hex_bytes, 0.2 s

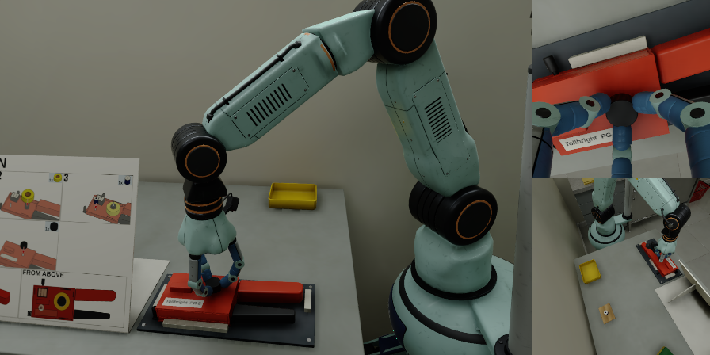R -109 449 491, -1 100 0, 60 1 -80, 22, tips 0 -19 146, 17 10 146, -15 9 145. Camera 508, -1 44 90, 100 3 0

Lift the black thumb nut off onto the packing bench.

8018007E47F481C729F428008008007FD7F17F6800800800
